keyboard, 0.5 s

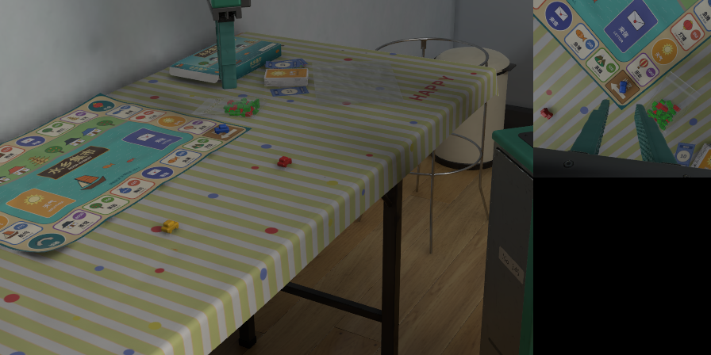R -89 508 1453, 0 100 0, -15 0 99, 40. Camera 611, -2 44 90, 100 4 0

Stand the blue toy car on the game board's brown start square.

esc
